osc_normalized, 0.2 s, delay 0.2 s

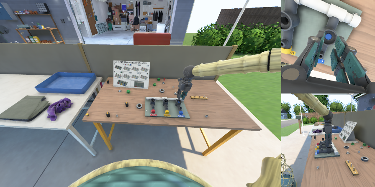R 718 -348 123, -1 0 -100, 1 -100 0, 24. Base. Head 0 41. Camera 134 -1 666, 76 -1 -65, -1 -100 0

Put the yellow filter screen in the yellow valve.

[0.002, 0.006, -0.002, 0.000, 0.000, 0.000, 0.57, 0.061, 0.001, 0.082, 0.000, 0.000]
